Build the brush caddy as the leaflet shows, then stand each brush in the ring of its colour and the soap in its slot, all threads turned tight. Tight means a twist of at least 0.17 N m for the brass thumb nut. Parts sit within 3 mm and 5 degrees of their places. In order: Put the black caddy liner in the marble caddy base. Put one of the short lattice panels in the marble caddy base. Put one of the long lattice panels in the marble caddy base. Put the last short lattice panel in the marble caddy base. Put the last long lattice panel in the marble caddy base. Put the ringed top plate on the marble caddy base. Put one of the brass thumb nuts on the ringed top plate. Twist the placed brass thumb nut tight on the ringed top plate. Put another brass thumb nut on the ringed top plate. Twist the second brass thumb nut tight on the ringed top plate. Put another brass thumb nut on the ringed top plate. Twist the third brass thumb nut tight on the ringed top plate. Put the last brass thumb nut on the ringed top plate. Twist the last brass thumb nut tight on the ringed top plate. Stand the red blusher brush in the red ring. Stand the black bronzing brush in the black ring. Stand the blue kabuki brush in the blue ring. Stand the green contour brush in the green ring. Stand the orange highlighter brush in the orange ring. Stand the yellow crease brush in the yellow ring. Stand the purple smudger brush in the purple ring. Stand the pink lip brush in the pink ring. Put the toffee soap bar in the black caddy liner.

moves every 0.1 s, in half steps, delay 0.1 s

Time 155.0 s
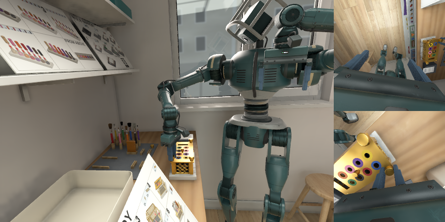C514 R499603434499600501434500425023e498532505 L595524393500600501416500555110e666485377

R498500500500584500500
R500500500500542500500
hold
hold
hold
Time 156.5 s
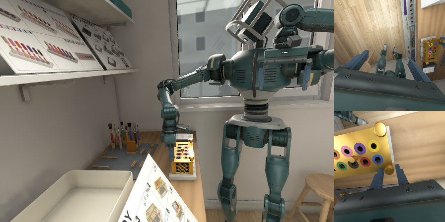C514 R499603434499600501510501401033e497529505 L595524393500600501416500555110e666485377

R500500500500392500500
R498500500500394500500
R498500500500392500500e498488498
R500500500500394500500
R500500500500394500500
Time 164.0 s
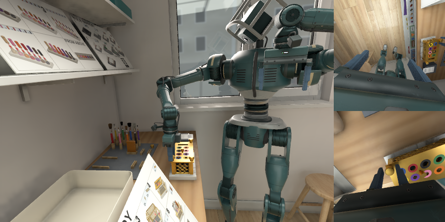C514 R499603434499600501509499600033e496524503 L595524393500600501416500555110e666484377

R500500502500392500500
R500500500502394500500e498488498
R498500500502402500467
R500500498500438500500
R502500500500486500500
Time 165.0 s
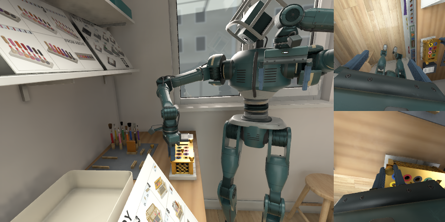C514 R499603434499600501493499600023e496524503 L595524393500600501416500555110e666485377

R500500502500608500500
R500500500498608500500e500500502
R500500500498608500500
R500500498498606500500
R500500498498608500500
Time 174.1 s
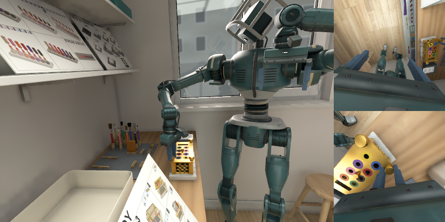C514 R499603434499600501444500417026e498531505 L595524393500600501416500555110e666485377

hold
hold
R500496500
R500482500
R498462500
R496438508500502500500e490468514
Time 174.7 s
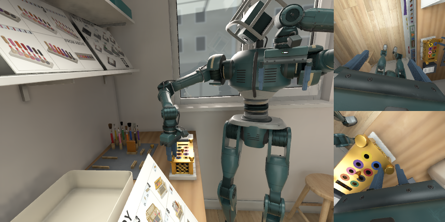C514 R499601434499600501443500418033e497530506 L595524393500600501416500555110e666485377

R492424520500504500500
R482428546500506500500
R472446572500510500500
R464482590500512500500
R463514596500512500500
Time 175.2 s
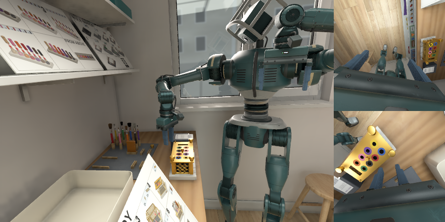C514 R494584445498600500438499421033e495521521 L595524393500600501416500555110e666484377

R463532598502512498500
R463536596502512498500
R463536594500512500500
R463536596500514500500
R463536596500514500500
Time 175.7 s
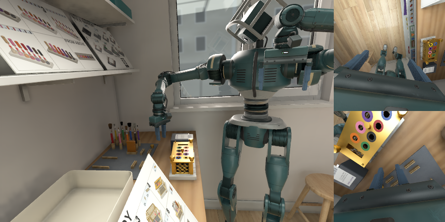C514 R485592471499600501430500428033e500516542 L595524393500600501416500555110e666484377

R461536594500512500500
R463536594500512500500
R463538596502514500500
R463536596500514500500
R461538594500512502500
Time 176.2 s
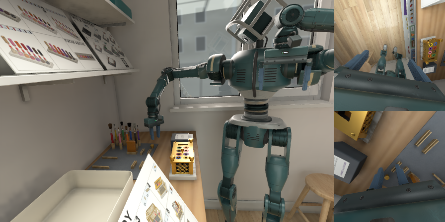C514 R475602497499600502422500437033e505509554 L595524393500600501416500555110e666484377

R464546584500510502500
R472556570500510500500
R484554544
R494542518
R498522504
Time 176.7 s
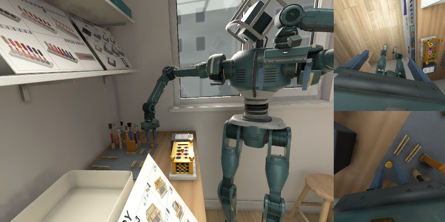C514 R468615514499600501418500443033e505510554 L595524393500600501416500555110e666484377

R500508500
hold
hold
hold
hold
R500516500
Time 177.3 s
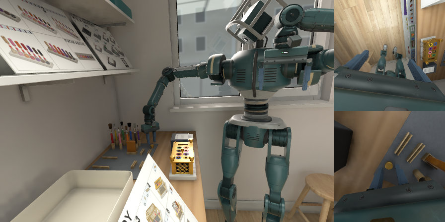C514 R468616515499600501418500443033e505511553 L595524393500600501416500555110e666484377

R502534500
R502538500
R500528500
R500516500
hold
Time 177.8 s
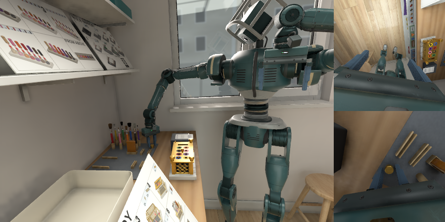C514 R468623515499600501418500443033e503515550 L595524393500600501416500555110e666484377

hold
R500500500502500500467
hold
hold
hold
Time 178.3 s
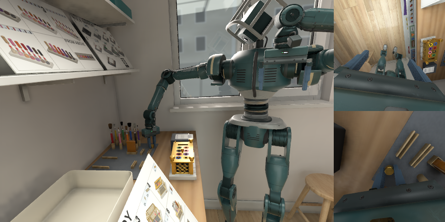C514 R468624515499600502418501443023e503515550 L595524393500600501416500555110e666484377

hold
hold
R500484500
R502464498
R508444492498496500500
R520432484500488500500
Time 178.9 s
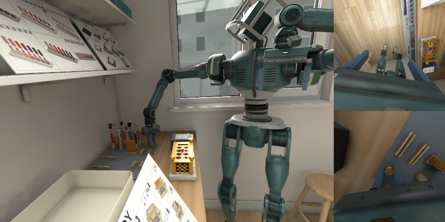C514 R470615514499600502419500441023e505511553 L595524393500600501416500555110e666484377

R536430472500476500500
R550434458500468500500
R556438454500464498500
R556440454500464498500e508492514
R556440454500464500500e508498510
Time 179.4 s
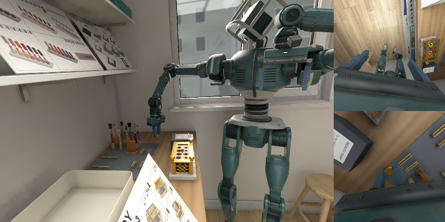C514 R481599504499600502437501422023e508504559 L595524393500600501416500555110e666484377

R556440452500464500500
R556444452500464498500
R556452452500464498500
R556472454500464500500
R556496454500464500500
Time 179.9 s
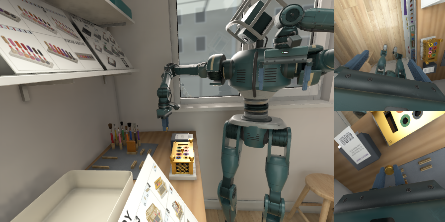C514 R497587489498600502469501405023e508505558 L595524393500600501416500555110e666484377

R552526456500468498500
R544548462500472498500
R530550476500482500500
R512540490498492500500
R504522498
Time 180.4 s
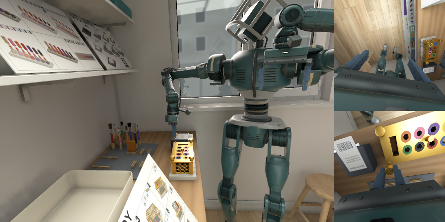C514 R505596482498600501487501401023e503512550 L595524393500600501416500555110e666484377

R500508500500500500500
hold
hold
R500508502
R500518502
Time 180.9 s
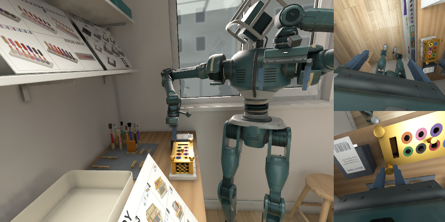C514 R505598483498600501487501401023e503513549 L595524393500600501416500555110e666484377

R502522500
R502520500
R500510500
R500504500
hold
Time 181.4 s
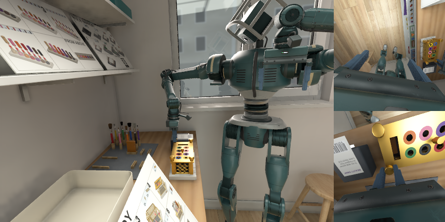C514 R505602483498600501487501401023e502514548 L595524393500600501416500555110e666484377

hold
R500502500500500500510
hold
hold
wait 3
R500502500500492500500
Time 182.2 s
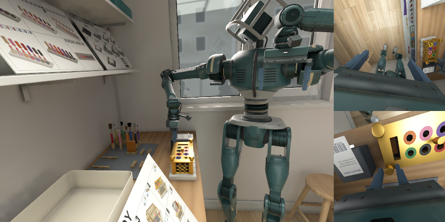C514 R505602483498600501487501401033e502514548 L595524393500600501416500555110e666485377

R500502500500454500500
R500502500500414500500
R500500500500394500500
R500500500500390500500
R498498500500388500500
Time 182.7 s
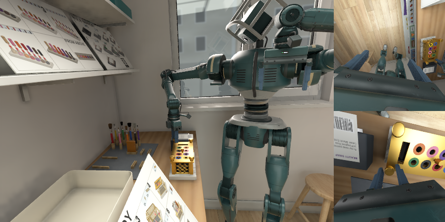C514 R505602483498600501547502412033e502515548 L595524393500600501416500555110e666484377

R498500500500386500500
R500500500502388500500
R500500500502388500500
R500500500500388498500
R500500500500390498500
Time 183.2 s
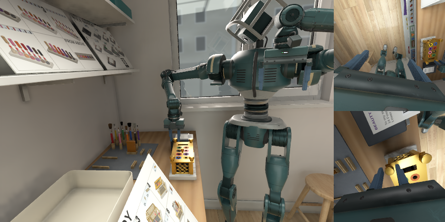C514 R505602483498600502600502495033e502515548 L595524393500600501416500555110e666484377

R500500500500390500500
R500500500500390500500
R500500500500388500500
R500500500500388500500
R500500500500388500500
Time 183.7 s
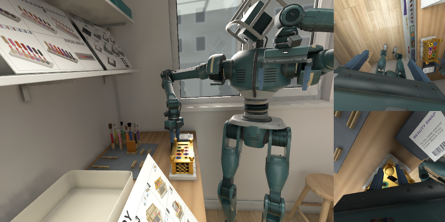C514 R505602483498600501557500582033e502515548 L595524393500600501416500555110e666484377

R500500500500388500500
R500500500502388500500
R500500500502388500500
R500500500500388500500
R500500500500396498467
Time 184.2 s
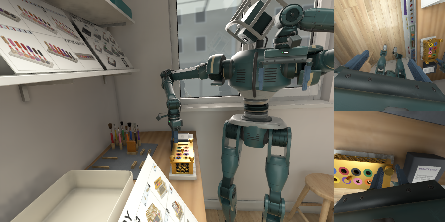C514 R505602483498600501460498592033e502515548 L595524393500600501416500555110e666484377

R500500500500436500500
R500500500500486500500
R500500500500542500500e496496496
R500500500500584500500
R500500500500604500500
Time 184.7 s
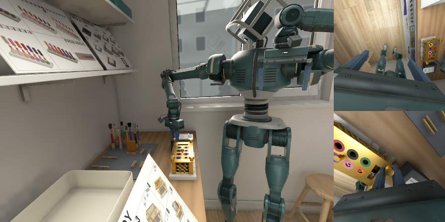C514 R505602483498600501445498583023e502514548 L595524393500600501416500555110e666485377

R500500500500608500500
R500500500500608500500
R500500500500608500500
R500500500500608500500
R500500500500608500500
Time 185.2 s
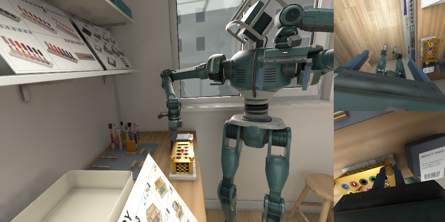C514 R505602483498600501539499592023e502514548 L595524393500600501416500555110e666485377

R500500500500608500500
R500500498500606500500
R500500498500606502500
R500500498500608502500
R500500498500608500500
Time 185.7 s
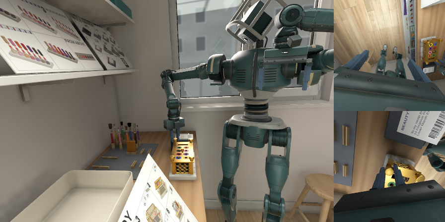C514 R505602483498600502598501519023e502515548 L595524394500600501416500555110e666485377

R500500498498608502500
R498500498498608502500
R498500498500608502500
R498500498500608502500
R498500498500608502500
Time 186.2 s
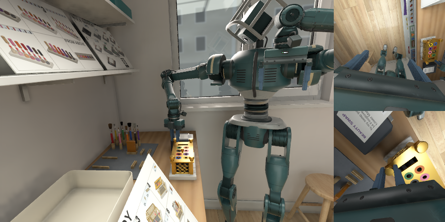C514 R505602483498600502562502422023e502515548 L595524394500600501416500555110e666485377

R498500498500606502500
R498500500500608502500e496494498
R498500500500608502500
R498500500500606502500
R498500500500608502500
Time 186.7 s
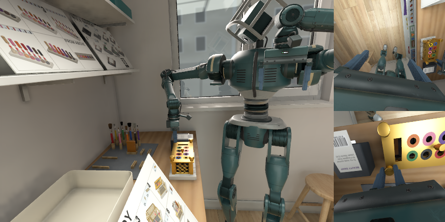C514 R505602483499600501479501402023e502514548 L595524393500600501416500555110e666485377

R498500500500608500500
R498500500500608500500
R498500500500600502500
R498500500500564500500
R498498500500524500500
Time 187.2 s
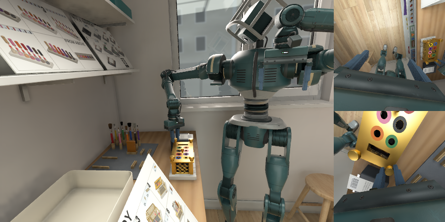C514 R505603483498600501409499458023e502515548 L595524393500600501416500555110e666485377

hold
hold
R500498502500498502510
R500496502500488502500
R502498500500452500500
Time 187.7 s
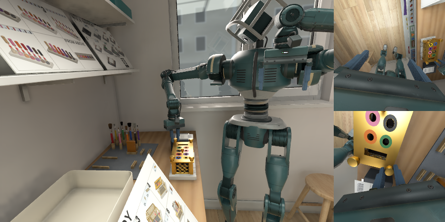C514 R505602483498600501408498462033e502515548 L595524393500600501416500555110e666484377

R500500500500414498500
R500500500500394498500
R500500500500392500500
R500500500500392500500
R500500500500392500500
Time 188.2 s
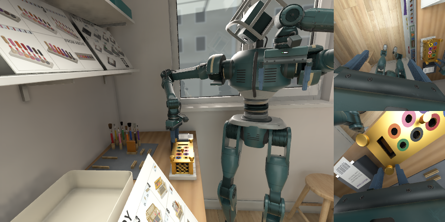C514 R505602483498600501464501407033e502515548 L595524393500600501416500555110e666485377

R500500500500392500500
R500500500500392500500
R500500500500392500500
R500500500500392500500
R500500500500392500500
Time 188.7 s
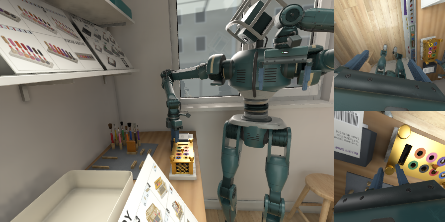C514 R505602483498600501558502419033e502515548 L595524393500600501416500555110e666485377

R500500500500392500500
R500500500500392500500
R500500500500392500500
R500500500500392500500
R500500500500392500500
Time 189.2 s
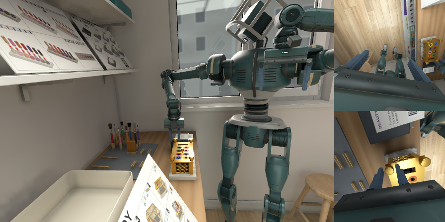C514 R505602483498600501600502504033e502515548 L595524393500600501416500555110e666485377

R500500500500392500500
R500500500500394500500
R500500500500392500500
R500500500502392500500e496496496
R500500500502392500500
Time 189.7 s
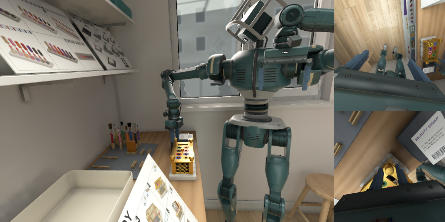C514 R505602483498600501551500586033e502514548 L595524393500600501416500555110e666484377

R498500498500394500500
R500500502500392498500
R500500502500392500500
R500500500500392500500
R500500500502400500467
